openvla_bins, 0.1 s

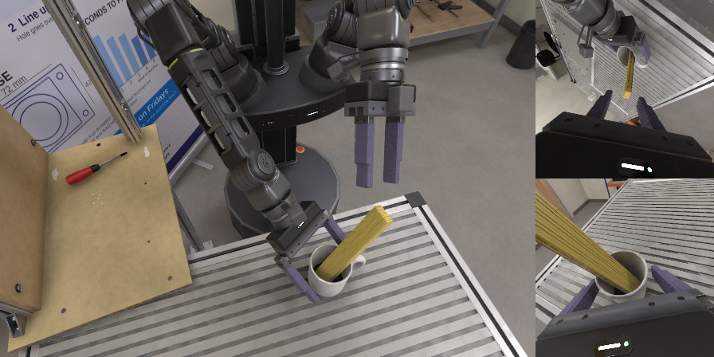R 126 188 633, 59 78 22, -68 62 -40, 110. L 176 -2 505, 2 99 16, 84 -10 53, 54. Camera 1581, -5 -58 -82

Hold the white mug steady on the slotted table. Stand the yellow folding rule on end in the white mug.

122 121 125 128 128 128 255 129 123 124 128 128 128 124
